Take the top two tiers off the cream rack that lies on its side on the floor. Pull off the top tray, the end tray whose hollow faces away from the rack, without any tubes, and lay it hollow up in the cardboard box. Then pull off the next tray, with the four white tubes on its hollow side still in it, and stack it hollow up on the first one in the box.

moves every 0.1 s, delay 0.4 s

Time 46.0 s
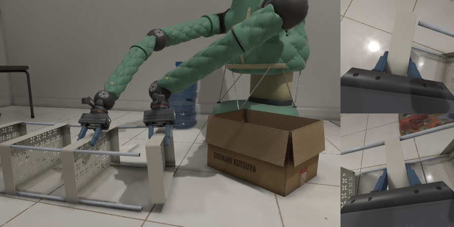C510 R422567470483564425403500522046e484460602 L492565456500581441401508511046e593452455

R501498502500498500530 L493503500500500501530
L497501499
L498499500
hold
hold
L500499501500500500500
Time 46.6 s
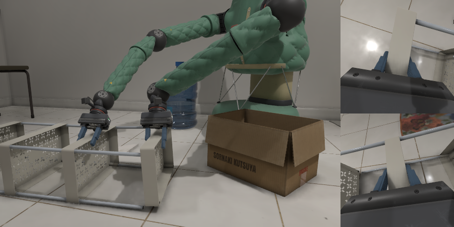C510 R422567470485564425402500520046e484460603 L488567457497582443401507515046e591454456

R501497502 L500497501
R502492505 L501492505
R502486511 L502485510
R503481522 L504481521e496494501
R507481532 L505480531
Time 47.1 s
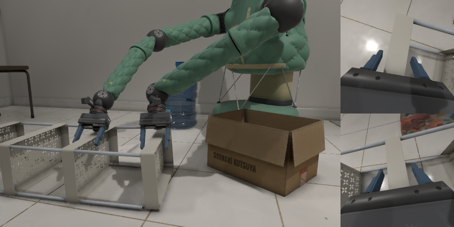C510 R422567470485564425402500519076e484460603 L488567457497582442401507514076e591454456

R508486540 L505487541
R510493546500500500500 L506495548
R510497548 L506499550500500500500
R510499548 L506498549e482508511
R509500545 L506500546
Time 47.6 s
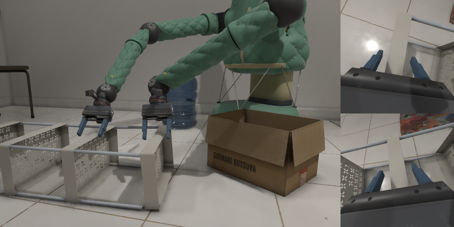C510 R425559483485564425402500520076e471447618 L489560470497582442401506514076e590450456

R508503541 L504503542500500501500
R506510527 L504511527
R504517514 L501516515
R502517505 L501517506
R501512502 L501512502
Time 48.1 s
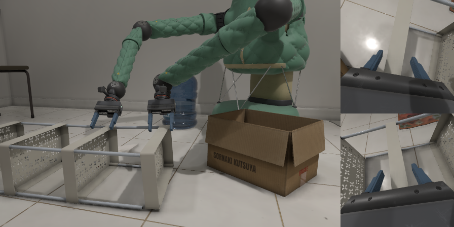C510 R430559506484564425402499520076e460443643 L493561494497582442401506514076e583454461

R500504500 L500504500
hold
R500498500
R500498501500500500460 L500499500500500500460
R500498501500500500460 L500499501500500500460
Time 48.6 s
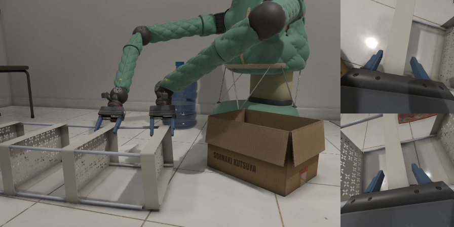C510 R430567510485564425402500520076e460449646 L493568498496582442401506514076e580459463

R500499501500500500460 L500498501500500500460
R501499500500500500460 L500498500500500500460
R503499499499500500460 L500498500500500500490
R504499499500499500490 L499498500500500500490
R504498500500499500490 L498498501499500500490
R504499499500499499490
